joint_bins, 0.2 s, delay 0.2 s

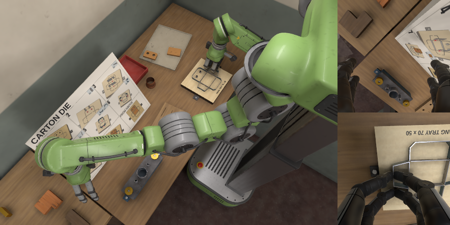R joints -18 -36 42 110 117 153 44, 318 -117 36, 1 2 -100, 1 100 2, 0, tips 18 -6 146, 18 6 147, -18 7 146, -18 -4 146. L joints 50 10 77 22 125 142 -150, 401 580 164, 0 0 -100, 71 -71 0, 126, tips 18 74 147, 18 -74 147, -18 -74 147, -18 74 147. Torso joints 799. Base. Camera 95 561 979, 25 -35 -90, -82 -57 0

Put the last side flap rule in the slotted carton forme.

128 128 128 128 128 128 128 17 128 123 129 128 133 129 128 132 129 128 122 129 128 128 128 128 128 128 128 255 128 128 128 128 128 128 128 128 128 128 128 128 128 128 128 128
